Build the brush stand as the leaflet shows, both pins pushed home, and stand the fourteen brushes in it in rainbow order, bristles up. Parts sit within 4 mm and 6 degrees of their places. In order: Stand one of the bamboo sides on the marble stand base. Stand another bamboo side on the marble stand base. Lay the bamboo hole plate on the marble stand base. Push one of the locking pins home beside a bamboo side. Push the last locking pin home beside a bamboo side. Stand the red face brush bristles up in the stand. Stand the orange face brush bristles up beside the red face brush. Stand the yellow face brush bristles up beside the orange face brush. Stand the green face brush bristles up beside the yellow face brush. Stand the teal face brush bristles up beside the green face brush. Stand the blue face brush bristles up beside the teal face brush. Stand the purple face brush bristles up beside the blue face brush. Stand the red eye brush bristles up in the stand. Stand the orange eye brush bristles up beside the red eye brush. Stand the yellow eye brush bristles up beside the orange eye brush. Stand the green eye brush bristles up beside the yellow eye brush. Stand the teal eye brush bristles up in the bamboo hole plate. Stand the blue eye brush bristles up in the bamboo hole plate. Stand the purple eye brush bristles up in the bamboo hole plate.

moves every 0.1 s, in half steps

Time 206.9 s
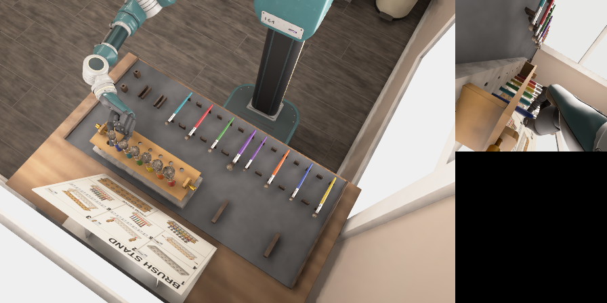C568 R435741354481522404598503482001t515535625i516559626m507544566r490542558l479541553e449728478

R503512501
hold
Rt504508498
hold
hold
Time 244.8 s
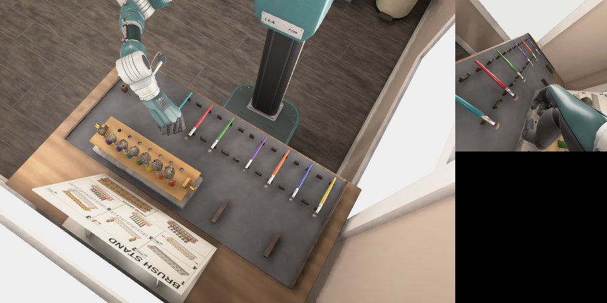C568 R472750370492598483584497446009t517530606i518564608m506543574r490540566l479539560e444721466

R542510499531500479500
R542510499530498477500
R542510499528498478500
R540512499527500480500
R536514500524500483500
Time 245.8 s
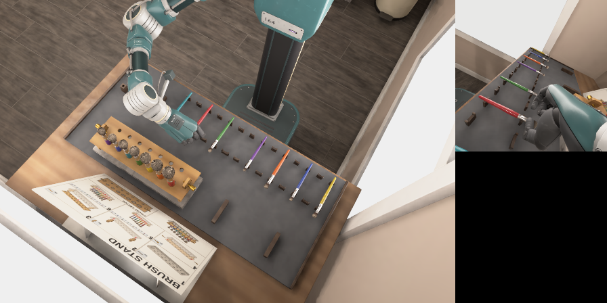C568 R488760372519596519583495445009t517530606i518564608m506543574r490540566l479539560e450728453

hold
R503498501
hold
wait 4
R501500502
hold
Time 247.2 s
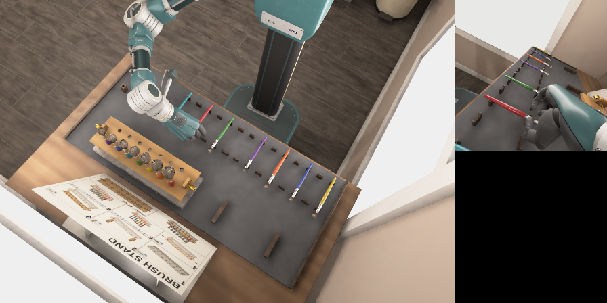C568 R490762375518596519583495445009t517530606i518564608m506543574r490540566l479539560e450729456

R520528527
R512526517
R506518506
R504510501
hold
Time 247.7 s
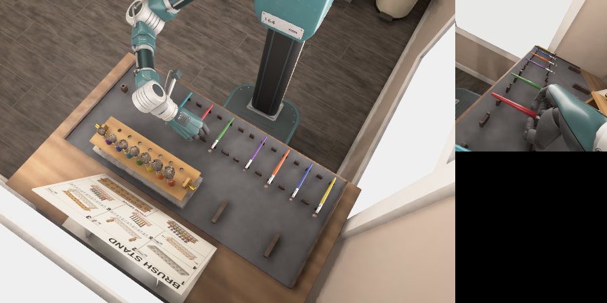C568 R492768379519596519583494445009t517530606i518564608m506543574r490540566l479539560e450731460

hold
Rt500502500i500497500
Rt501505500i501495500
Ri501495500
Ri500495500
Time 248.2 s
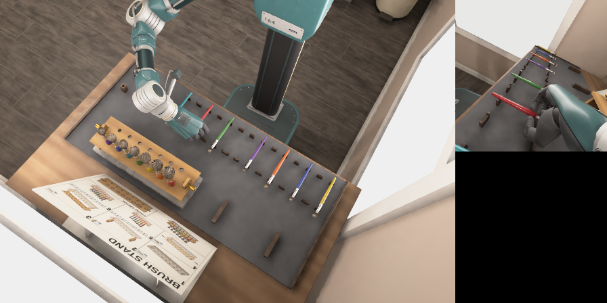C568 R492768379519596519583494445003t518533607i519559608m506543573r490540566l479539560e450731460

Rt500497500i500495500
Rt500497500i501495500
Ri501495500
Rt500502499i500498498
Rt500503499m500500498r500500498l500500498
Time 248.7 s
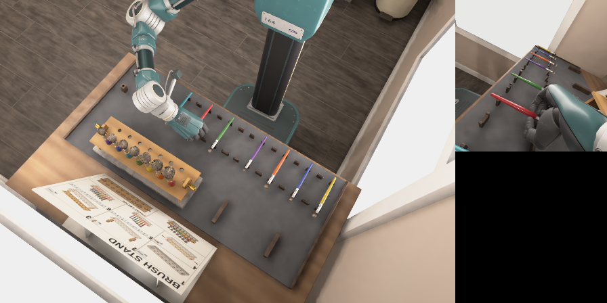C568 R492768379519596519583494445003t518531606i519554608m506543574r490540566l479539560e450731460

Rt500504499i500498498m500500497r500500497
Rm500500497r500500497l501500497
Rm500500497r500500497
Rm500500497r500501498l500501498
hold
hold
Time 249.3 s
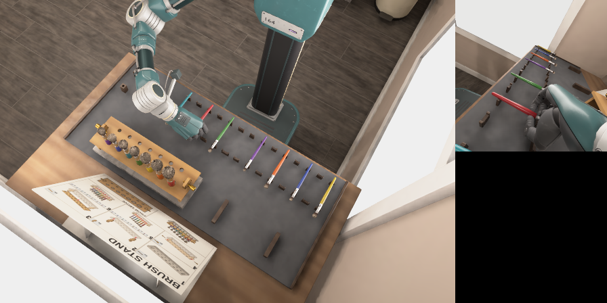C568 R492768379519596519583494445001t518534606i519555608m506544569r490541561l479540556e450731460

R502480499
R502462499498500501500
R502446493491498505500
R502442487482496508500
R500448481472494512500
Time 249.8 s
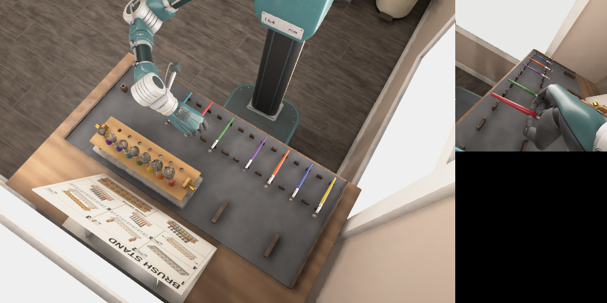C568 R492758377516598512584493447001t518534606i519555608m506544568r490541561l478540555e449728459

R501458477467494513500
R501464477467494513500
R500466475467494513500
R502468474466494512500
R502466474464494512500
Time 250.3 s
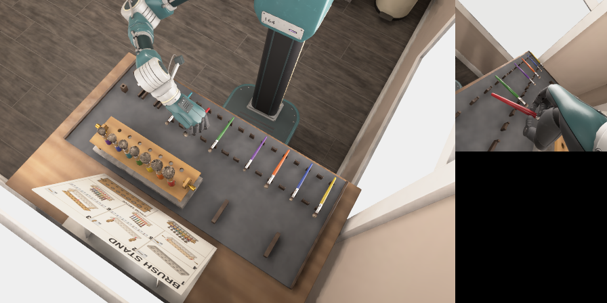C568 R491749370505599485588488454001t518534606i519555608m506544568r490541561l478540555e448726460

R501466477465494514500
R501468477467494513500e496494512
R500468475467494513500
R500468475465494514500
R502468474465494514500
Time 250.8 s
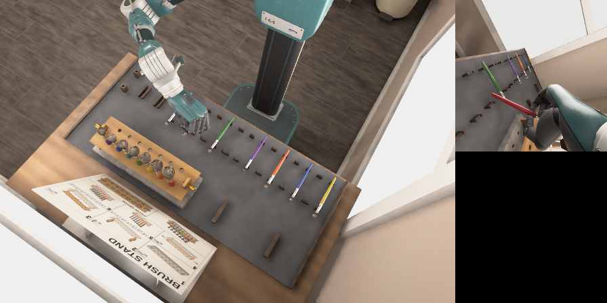C568 R490739361494587451592486464001t518534606i519555608m506544568r490541561l478540555e447726463

R500468475467494513500
R500468475466494512500
R500470475466494512500
R500470475465494514500
R499470473465494514500
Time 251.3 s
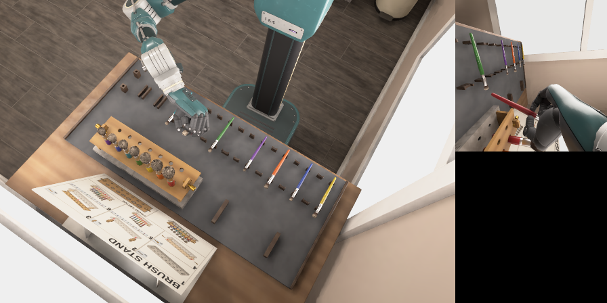C568 R488730353488566426596488474001t518534606i519555608m506544568r490541561l478540555e448728464

R499472473467494513500
R499474471467494513500
R490480465467494513500
R485490461468496513500
R480498460472496512500
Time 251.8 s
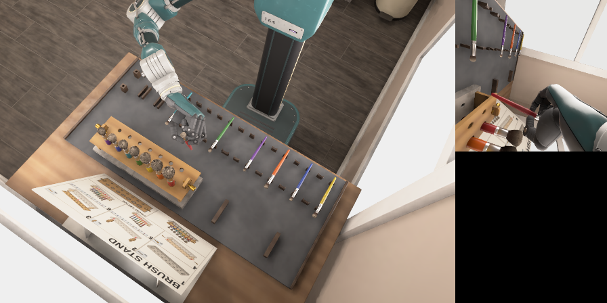C568 R486723343486539409598493482001t518534606i519555608m506544568r490541561l478540555e451732463

R479502463475496508500
R483504470483496506500
R489504479491498503500
R493500485
R497498491499500503500
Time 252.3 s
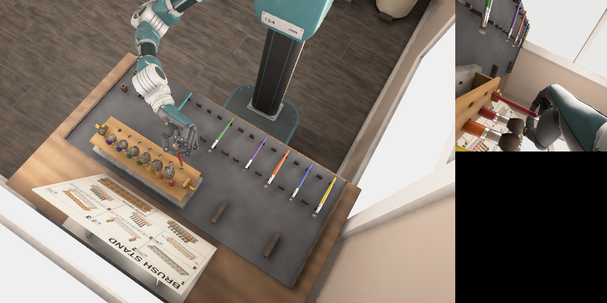C568 R481724335486526404599495485001t518534606i519555608m506544568r490541561l478540555e454735459

R501498496
R502500499
hold
hold
hold
R509506495502500506500
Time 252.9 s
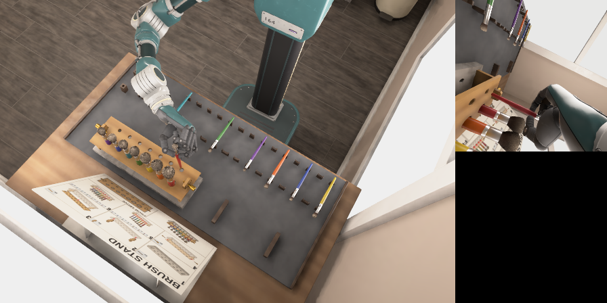C568 R480724334486526404599496485001t518534606i519555608m506544568r490541561l478540555e454735459

R514512491501500510500
R512514492501500508500
R506512498501500504500
R503512501
R503510501
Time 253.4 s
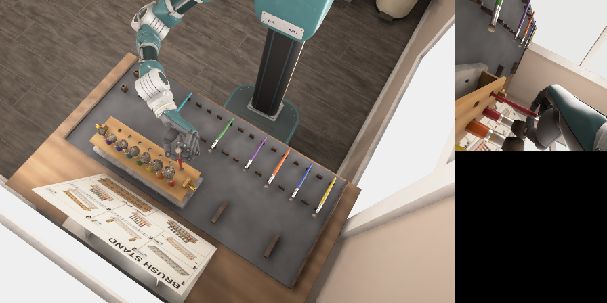C568 R482727333485526405599501485001t518534606i519555608m506544568r490541561l478540555e454735457

R504506501
hold
hold
R503498501
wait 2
R503508501
R503520501
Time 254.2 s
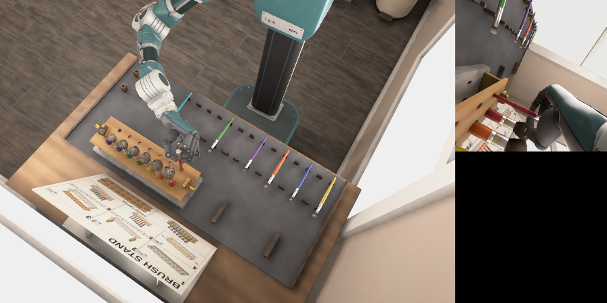C568 R482729333485526405599501485001t518534606i519555608m506544568r490541561l478540555e455736458

R502534499
R502542499
R503542501
R504534501
R503524501
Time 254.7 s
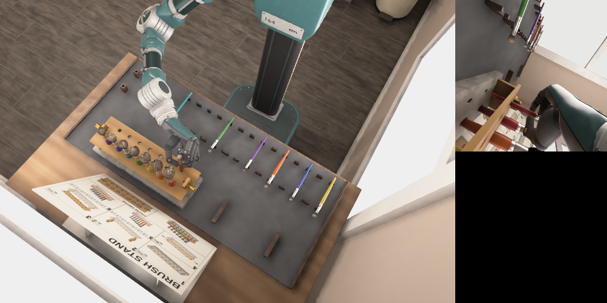C568 R482739333485526405599501485001t518534606i519555608m506544568r490541561l478540555e458740460

R502516499
R502514499
R504514501
R503508501
R503502501
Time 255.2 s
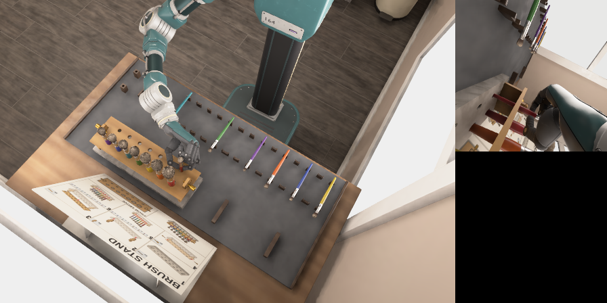C568 R482743333485526405599501485001t518534606i519555608m506544568r490541561l478540555e459741460

hold
hold
R503504501
R503508501i500498500
R502510499t500500499i500499500
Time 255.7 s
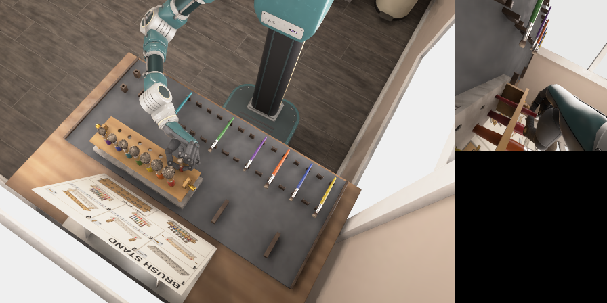C568 R482745333485526405599501485001t518534606i519555609m506544568r490541561l478540555e459741461

R502506499t500499500i500500499
R504504501t500498500i500501499
Rt500498500i500502499
Rt500497500i500503500
R503498501t500495500i499507500m500500501r500500501l500500501
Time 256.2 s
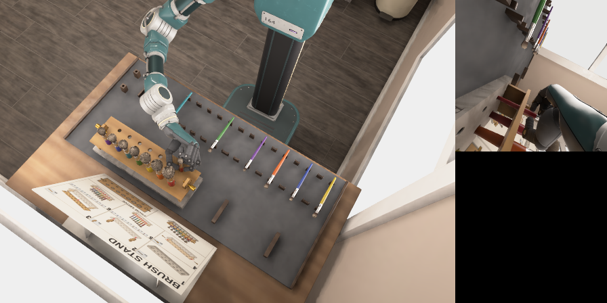C568 R482746333485526405599501485006t518530606i519558608m506544568r490541561l478540555e460742461

Rt500498500m500500502r500500502l500500502
Rt500501500m500499503r500499503l500499503
R503498508i500502500m500499503r500499503
R506496517m500500502
R509490533m500500502r500500502l501500501
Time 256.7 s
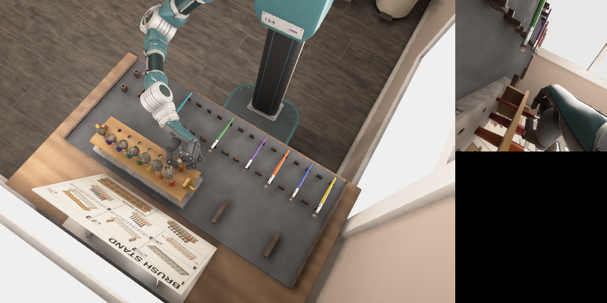C568 R482745335485526405599501485009t518530606i518564608m506543572r491540565l478539559e459742462

R510482549m500501502
R525476549508502497500
R548474535522504490500i500499500
R561476519532506487500
R564478508533508487500
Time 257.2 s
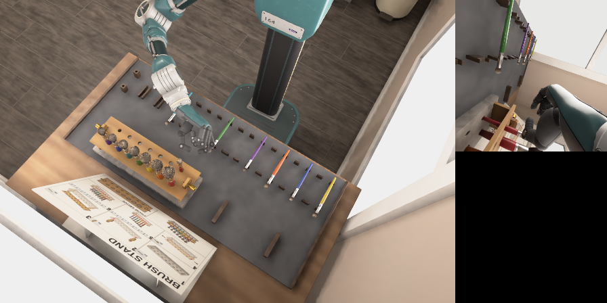C568 R492740345484543411598498482009t518530606i518564608m506543574r491540566l479539559e455738467

R562482502535508486500
R561488498535508484500
R559494495535508484500
R556502490535508486500
R554508486535508486500
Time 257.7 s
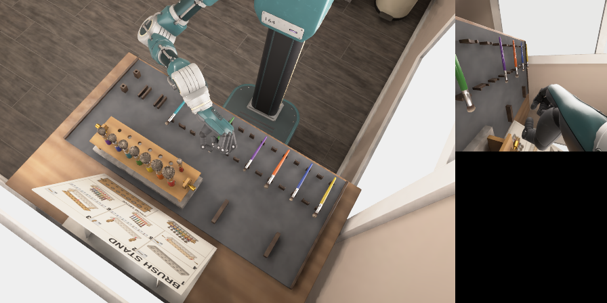C568 R508739344486571431596492473008t518530606i518564608m506543574r491540566l479539559e459739449

R553512482535508484500
R552512480535508484500
R552514480535508486500
R552516480535506486500
R552516480535506486500
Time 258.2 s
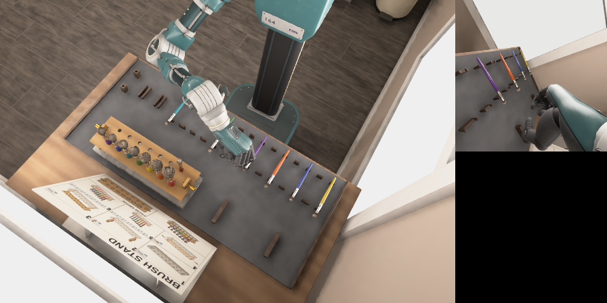C568 R522744339494591459592489463008t518530606i518564608m506543574r491540566l479539559e467738431

R552516480533508485500
R552516480533508485500
R550516479535508486500
R550516479535506486500
R552518480533506487500
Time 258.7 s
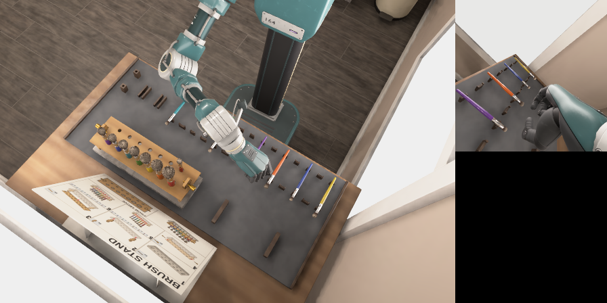C568 R535750335505599490588491453008t518530606i518564608m506543574r491540566l479539559e478736416

R552518480533508485500
R548518480531508485500
R545518483530506488500
R539522489524504490500
R531532498516504492500
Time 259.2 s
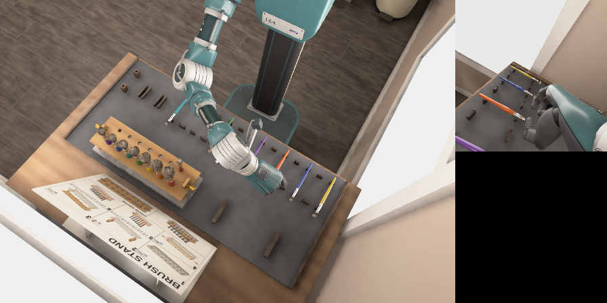C568 R547755331517597516584494446008t518530606i518564608m506543574r491540566l479539559e489733406

R523534505509504497500
R513528508504502499500
R506516506
hold
hold
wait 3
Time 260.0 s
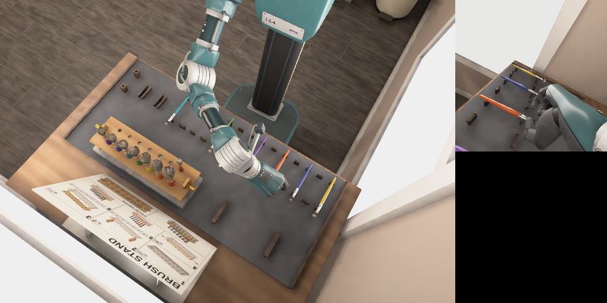C568 R550760333518596519583495445008t518530606i518564608m506543574r491540566l479539559e491736407

R509508514
R517518526
R521526531499500498500
R520528527
R512526517
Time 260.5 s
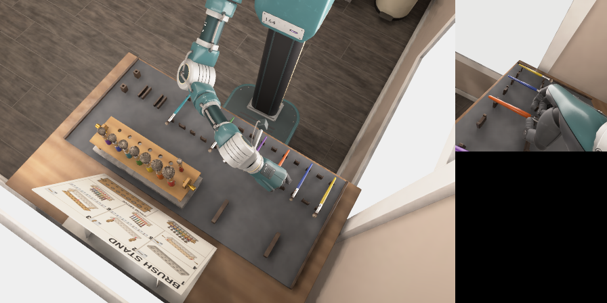C568 R553765338519596519583494445008t518530606i518564608m506543574r491540566l479539559e492741412

R506520506
R503510501
hold
hold
Rt500505500i500495500
hold
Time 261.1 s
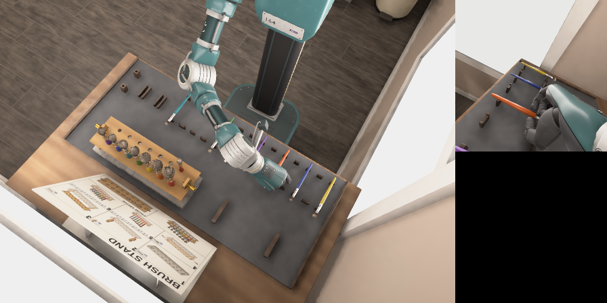C568 R554768339519596519583494445007t518531606i518562608m506543574r491540566l479539559e492742413

Ri501495500
Rt500499500i501495500
Rt500497500i501495500
Ri500495500
Rt500501499i500499499
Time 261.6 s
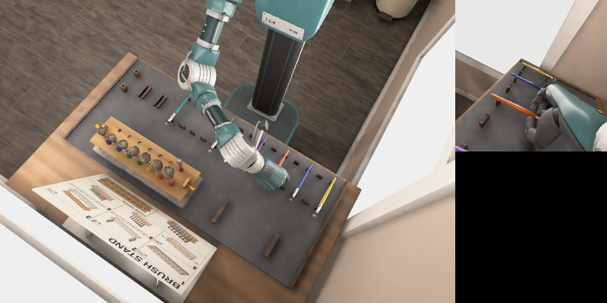C568 R554768339519596519583494445003t518531607i519555608m506544574r491540566l479539559e492742413

Rt500503499i500499498m500500498r499500497l500500498
Rt500504499m500500497
Ri500498499m500500497r500500497l500500497
Rm500500497r500501498
Rr500501498l500501498
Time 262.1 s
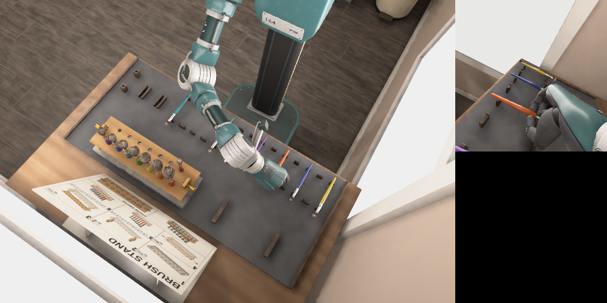C568 R554768339519596519583494445001t518534606i519555608m507544570r490540563l479539556e492742413

Rm500500498r500501498
R501490502
R501472502
R491454503494498502500
R473444507485496507500
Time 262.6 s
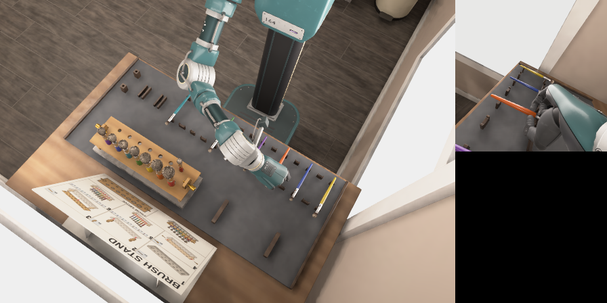C568 R554764339519596518584494445000t518534606i519555608m507544568r490541561l478540555e490740412

R456446513476496510500
R444456515470496512500
R438464517467494513500
R437468515467494513500
R437468515467494513500
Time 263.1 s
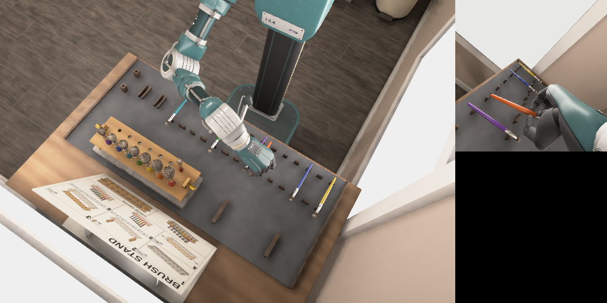C568 R539752341509599494587489451000t518534606i519555608m507544568r490541561l478540555e477739420

R437468515467494513500e458500544
R438468517467494513500e461500547
R438468517467494513500
R437468515467494515500
R439470514467494515500
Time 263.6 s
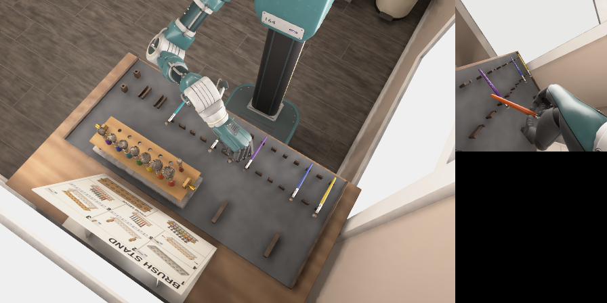C568 R519742344497592460591486461000t518534606i519555608m507544568r490541561l478540555e466738433

R439470514467494513500
R437470515467494513500
R437470515467494513500
R437470513467494513500
R437472513467494513500
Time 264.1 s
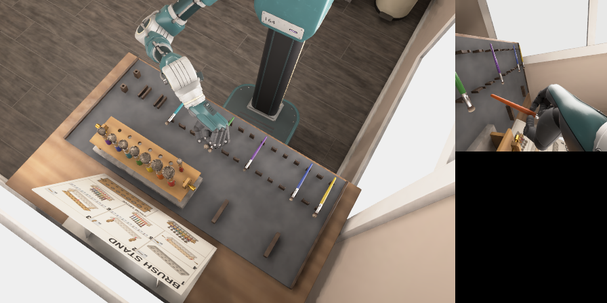C568 R501733347489574433595487470000t518534606i519555608m507544568r490541561l478540555e457736450

R439472512467492513500
R439472512467494513500
R438472510465494514500e491496560
R444478502467494513500e498502545
R449486488468494513500e506508525
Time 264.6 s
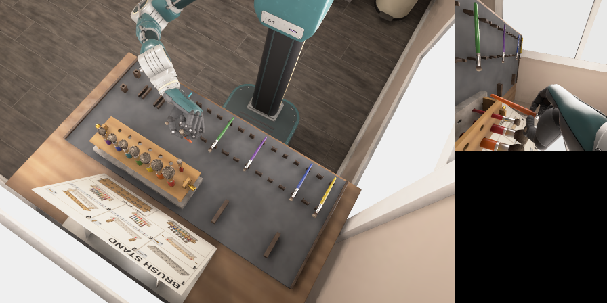C568 R485725349486550414597490479000t518534606i519555608m507544568r490541561l478540555e453735465

R458494474470494512500
R469502466474496511500
R478506467480498509500
R487504473487498506500
R491502480493498504500
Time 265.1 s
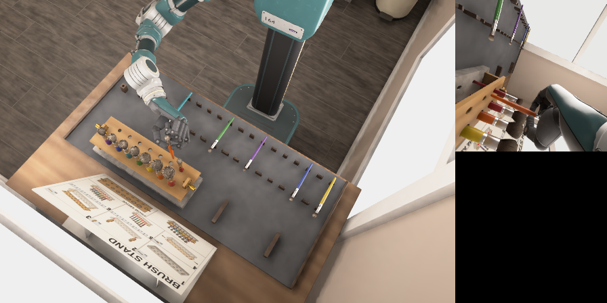C568 R475725341486528405599495484000t518534606i519555608m507544568r490541561l478540555e457739463

R494500487
R497498492
R501498497
hold
hold
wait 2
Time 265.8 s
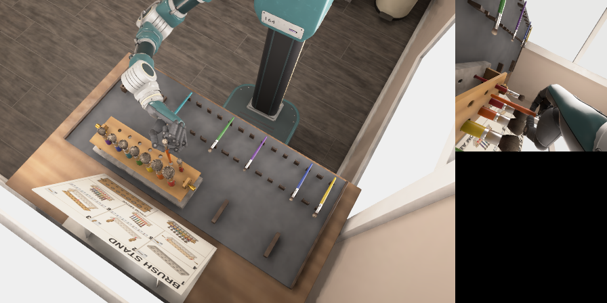C568 R473725338486526404599496485000t518534606i519555608m507544568r490541561l478540555e457739462

R504502501501500504500
R506506500502500506500
R506510500
R504512501501500502500
R504512501
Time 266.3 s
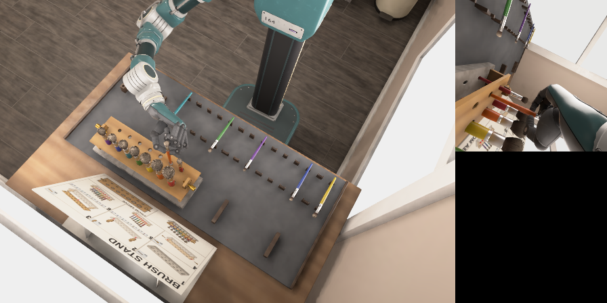C568 R474727338486526405599499485000t518534606i519555608m507544568r490541561l478540555e457739462

R504510501
R503506501
hold
hold
hold
R504508501
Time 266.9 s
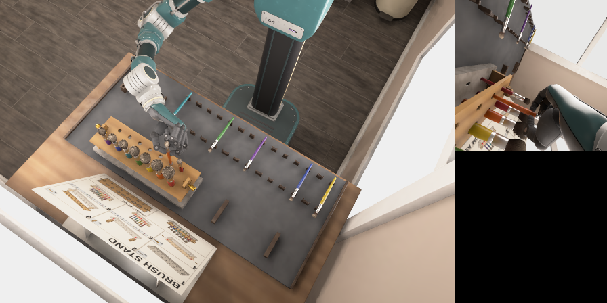C568 R474729338486526405599499485000t518534606i519555608m507544568r490541561l478540555e458740462

R504520501
R502534499
R500540500
R502540499
R503536501
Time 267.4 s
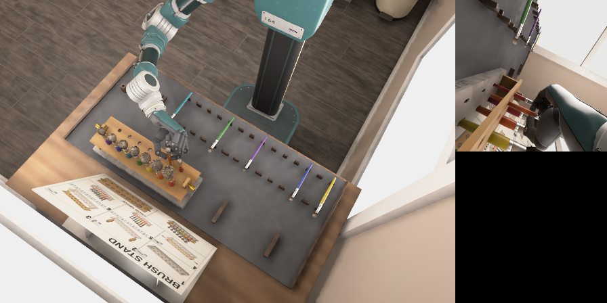C568 R474738338486526405599499485000t518534606i519555608m507544568r490541561l478540555e461743464

R503526501
R503518501
R503512501
R503512501
R502508499
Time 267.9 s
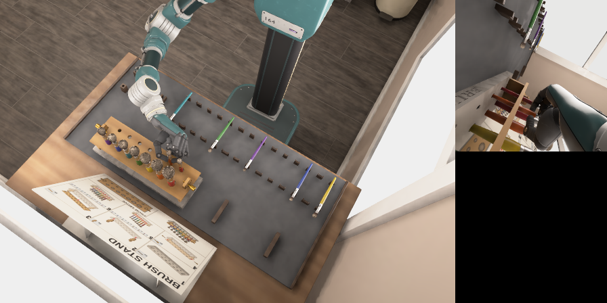C568 R474743338486526405599499485000t518534606i519555608m507544568r490541561l478540555e463745465

hold
hold
hold
R503504501
R503510501t499501499i500498499
R503510501t500501500i500499500
